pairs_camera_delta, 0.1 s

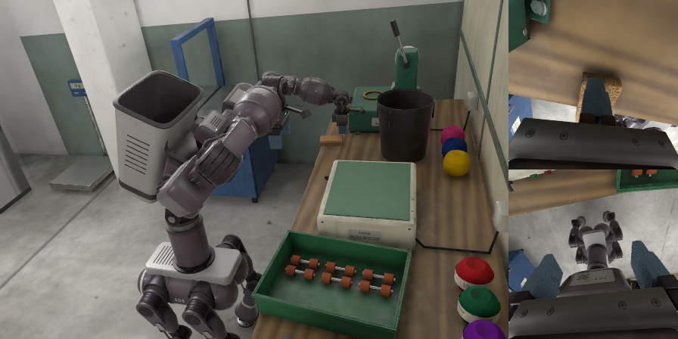R 85 -105 1405, 14 85 51, -30 52 -80, 94. L 441 -191 2127, 14 85 50, -19 52 -83, 0. Camera 1031, -14 -85 -51

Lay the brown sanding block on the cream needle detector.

R: position x=+1 y=+1 z=+0 rotation rx=+0.0 ry=+0.0 rz=+0.1 | L: position x=-11 y=+4 z=+0 rotation rx=+0.1 ry=+0.5 rz=+0.3 grip=+40
